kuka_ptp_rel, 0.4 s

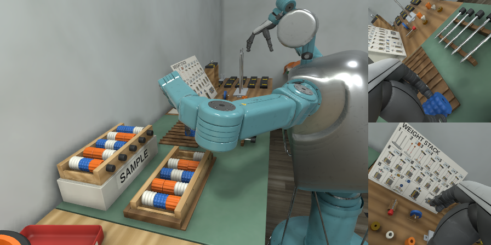R joints 138 60 -56 117 98 -115 57, 440 -282 316, 0 0 -100, 100 0 0, 96, tips 15 -12 123, 21 106 124, 4 106 125. L joints 134 79 -105 115 121 -66 -40, 480 286 90, 1 -1 -100, -30 95 -1, 17, tips 15 -26 124, 15 -71 125, 7 -45 63. Torso joints 107. Base. Camera -10 939 447, 58 -73 -37, -80 -60 -7

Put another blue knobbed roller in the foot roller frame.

R: PTP_REL {A1 -0.06, A2 0.04, A3 -0.02, A4 -0.03, A5 -0.05, A6 0.05, A7 -0.08}
L: PTP_REL {A1 -0.31, A2 12.38, A3 3.15, A4 -0.81, A5 1.35, A6 -10.05, A7 -9.32}
L: GRIP(1.9)
